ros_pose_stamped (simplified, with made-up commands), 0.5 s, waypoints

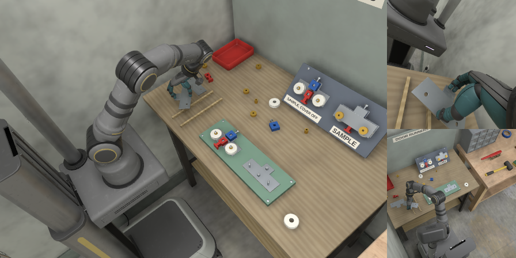R 400 123 83, 1 0 -100, -75 66 0, 51, tips 12 7 105, 18 68 106, 4 71 105. Base. Camera 70 -662 891, 25 59 -77, 80 -57 -17
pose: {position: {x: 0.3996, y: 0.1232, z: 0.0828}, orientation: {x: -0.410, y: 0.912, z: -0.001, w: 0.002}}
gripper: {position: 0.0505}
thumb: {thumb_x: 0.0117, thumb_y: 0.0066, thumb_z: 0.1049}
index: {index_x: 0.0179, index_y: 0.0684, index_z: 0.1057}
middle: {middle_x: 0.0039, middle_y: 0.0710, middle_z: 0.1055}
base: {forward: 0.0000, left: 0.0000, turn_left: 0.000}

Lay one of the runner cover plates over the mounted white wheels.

pose: {position: {x: 0.4128, y: 0.0326, z: 0.0836}, orientation: {x: 0.026, y: 1.000, z: -0.002, w: 0.002}}
gripper: {position: 0.0359}
thumb: {thumb_x: 0.0142, thumb_y: 0.0340, thumb_z: 0.1003}
index: {index_x: 0.0175, index_y: 0.0521, index_z: 0.1031}
middle: {middle_x: 0.0036, middle_y: 0.0600, middle_z: 0.1034}
base: {forward: -0.0001, left: 0.0001, turn_left: 0.000}
